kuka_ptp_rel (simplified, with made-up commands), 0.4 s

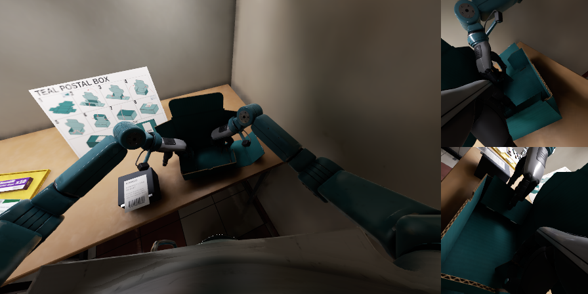R joints 44 14 -41 78 54 -72 -39, 508 -51 881, 3 -5 -100, 29 96 -4, 0, tips 18 35 106, 20 49 107, 7 45 62. L joints 38 36 -45 103 62 -68 -23, 443 122 904, -1 2 -100, -40 92 2, 66, tips 3 15 120, 14 -87 127, 6 -43 72. Torso joints 369. Base. Head -6 54. Camera 119 -8 1416, 59 -6 -81, -10 -99 0

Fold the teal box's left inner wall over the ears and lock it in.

L: PTP_REL {A1 3.52, A2 -1.13, A3 -0.76, A4 -7.14, A5 9.76, A6 -2.28, A7 -16.69}
L: GRIP(64.5)
L: SET_index({index_x 0.0, index_y -1.1, index_z -0.3})
